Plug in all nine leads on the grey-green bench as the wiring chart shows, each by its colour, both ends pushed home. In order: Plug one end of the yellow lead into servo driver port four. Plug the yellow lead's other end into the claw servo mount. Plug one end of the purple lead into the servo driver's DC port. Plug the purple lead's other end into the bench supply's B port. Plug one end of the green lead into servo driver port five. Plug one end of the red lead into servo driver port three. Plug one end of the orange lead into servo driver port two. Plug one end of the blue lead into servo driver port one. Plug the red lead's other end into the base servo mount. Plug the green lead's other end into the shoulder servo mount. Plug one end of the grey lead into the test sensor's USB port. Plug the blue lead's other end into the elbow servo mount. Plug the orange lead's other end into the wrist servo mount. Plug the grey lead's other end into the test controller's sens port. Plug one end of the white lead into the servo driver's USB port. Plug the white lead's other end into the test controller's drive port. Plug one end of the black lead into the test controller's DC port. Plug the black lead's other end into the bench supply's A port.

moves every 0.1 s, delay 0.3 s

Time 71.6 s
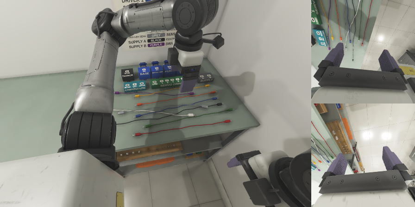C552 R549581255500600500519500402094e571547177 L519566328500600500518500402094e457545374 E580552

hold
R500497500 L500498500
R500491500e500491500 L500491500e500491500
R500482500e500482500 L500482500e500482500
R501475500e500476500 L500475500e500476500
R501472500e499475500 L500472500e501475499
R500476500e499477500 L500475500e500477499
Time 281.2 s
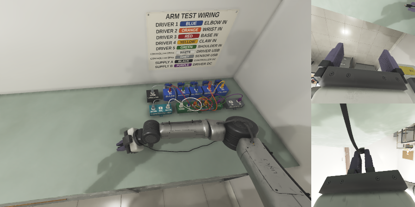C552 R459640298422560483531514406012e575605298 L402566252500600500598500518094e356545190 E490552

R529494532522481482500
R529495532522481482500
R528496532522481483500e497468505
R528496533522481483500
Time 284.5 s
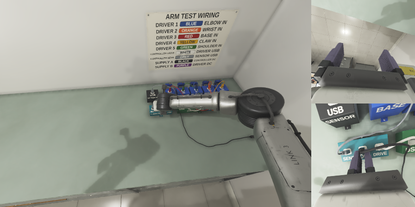C552 R507649358495588547599500511012e577575305 L402566252500600500598500518094e356546190 E490552

hold
R500505499
hold
R500507499
R500508498
R500510498
R500511498
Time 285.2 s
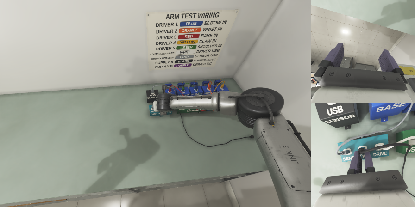C552 R507649358495588548599500511012e577575305 L402566252500600500598500518094e356546190 E490552

R500510498498500500500
hold
hold
R500503498
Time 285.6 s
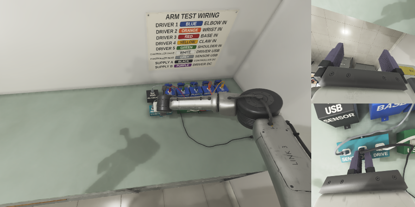C552 R507650358495588548599500511012e577576305 L402566253500600500598500518094e356546190 E490552

R500501498499500500511
R500500498
hold
hold
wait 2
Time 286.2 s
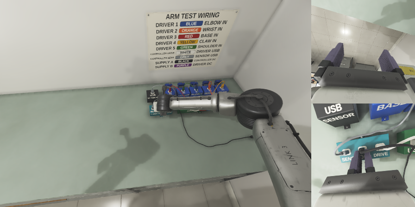C552 R507650358495588547599500511012e577576305 L402566252500600500598500518094e356546190 E490552

R500499500
R501493496
R503485491
R511476484499499500500
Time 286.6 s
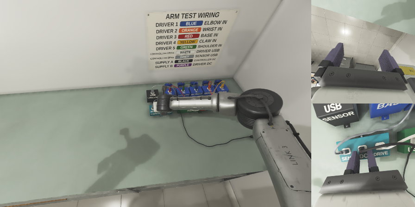C552 R507650358495588547599500511023e577576305 L402566252500600500598500518094e356546191 E490552

R523471479498498498500e528475494 Le500500499
R539475475493493491500
R552483473487487485500
R557491474483482480500
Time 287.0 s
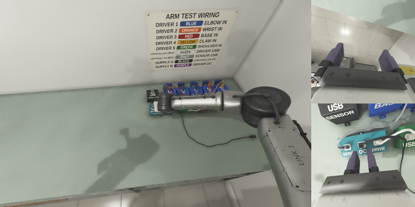C552 R508645354495588547599500511023e581572304 L402566252500600500598500518094e356546190 E490552

R556495477482480478500e524481489
R554498479481480477500e517483491
R554498480480480477500e514486492
R556499481480480477500
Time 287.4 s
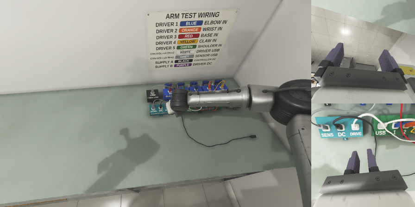C552 R527636344505594533595485528023e595562300 L402565252500600500598500518094e356545190 E490552

R556499482481479477500e516498492
R556500482481479476500e517504492
R556500482481479476500
R556500483480480476500
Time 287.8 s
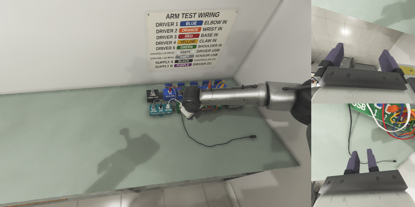C552 R549635336529595513575469559023e602557296 L402565252500600500598500518094e356545190 E490552

R556500484481480477500
R556500485481480477500e516504491
R556501485481480477500e517506490
R557502485481480476500
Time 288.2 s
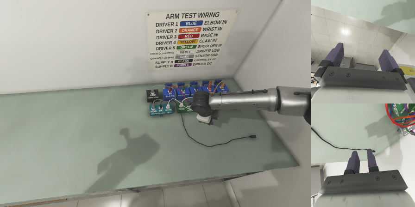C552 R572635329556583502543469585023e609557293 L402565252500600500598500518094e356545190 E490552

R557503486482480477500e519506487
R556505486486484483500e529515479
R553509487491490489500e537525471
R544513490496496494500e533527472
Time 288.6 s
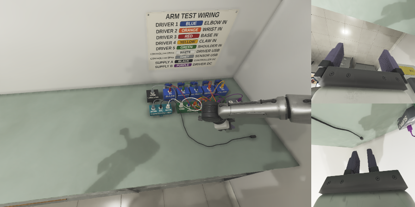C552 R595636323579561503508485599023e615558289 L402566252500600500598500518094e356545190 E490552

R533516494e525525477
R520514498
R511511499
R505506500500499500500
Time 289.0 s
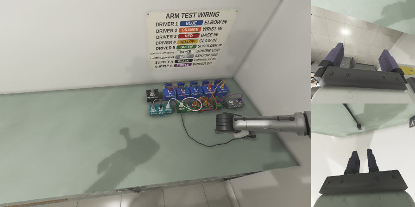C552 R616639318588547508491500600023e628566279 L402565252500600500598500518094e356545190 E490552

hold
hold
R500500500
hold
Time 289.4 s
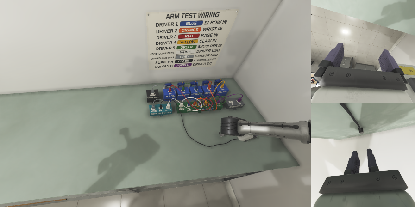C552 R622644317588547508491500600023e632571275 L402566252500600500598500518094e356545190 E490552

hold
R505500501
R512501502500501500500e506505492
R522504502e511509486
R528508502500502500500e513512483
R525515502e508513489
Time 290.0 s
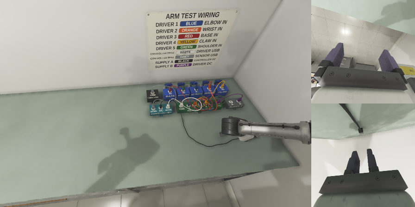C552 R623644318588547508491500600023e632571275 L402565252500600500598500518094e356545190 E490552

R517523502500501500500
R508524501
R502520500
R499514500
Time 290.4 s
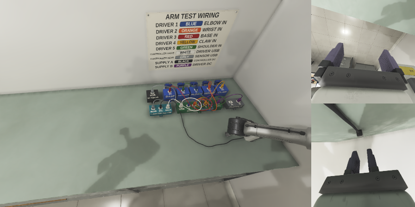C552 R633648319588547506493500600023e636575269 L402566252500600500598500518094e356545190 E490552

R499509500
hold
R499502500
R500501500
